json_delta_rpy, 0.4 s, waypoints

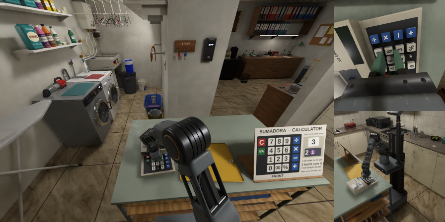R 452 170 63, 1 -25 -97, -100 -6 1, 23. Base. Camera 28 159 702, 82 -7 -57, -9 -100 0

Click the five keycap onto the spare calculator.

{"arm": {"position": {"x": -0.5, "y": -1.0, "z": 2.8}, "grip": 0.00}, "base": {"forward": -0.1, "left": 0.0, "turn_left": 0.1}}
